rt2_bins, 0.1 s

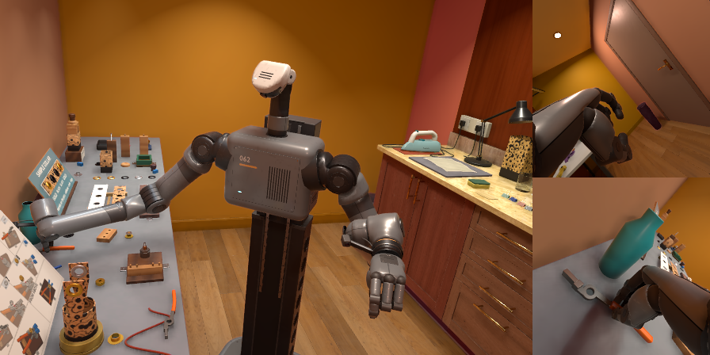R 305 -737 18, -3 -3 -100, -70 -71 4, 5, tips 17 34 124, 24 56 125, 6 55 125, -13 41 59. L 529 402 309, 56 10 -82, -81 -14 -57, 14, tips 17 -25 108, 26 -67 109, 6 -44 75, -13 -40 66. Base. Camera 1205 397 809, -88 -32 -34, -37 93 9

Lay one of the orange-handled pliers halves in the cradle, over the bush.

0 128 128 136 128 128 128 255 128 128 128 128 128 128 128 128 128 128 128 128 128 128 128 128 128 128 218 128 128 128 128 128 128 128 128 128 128 128 128 128 128 128
